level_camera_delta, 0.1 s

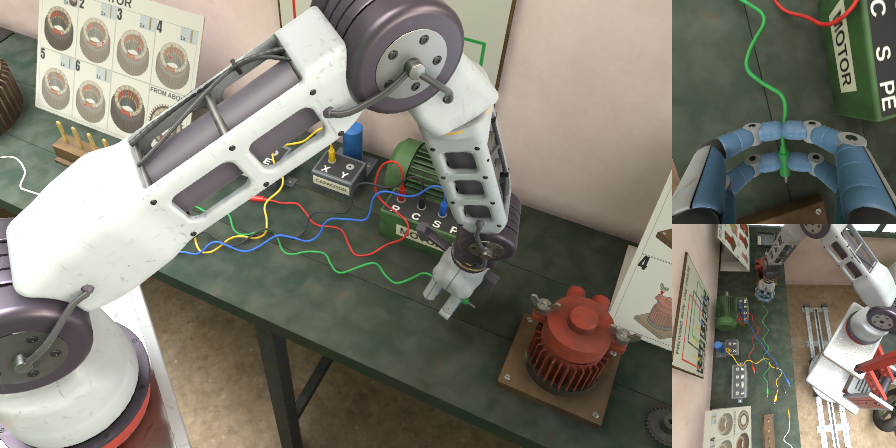R 164 913 621, -9 97 24, 62 -13 77, 0, tips 18 -7 130, 18 5 130, -18 10 129, -18 -10 129. Base. Camera 965, -2 76 65, 100 2 0

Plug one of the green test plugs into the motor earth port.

R503472511525516511500t500517487i500475480m500476483r500524483
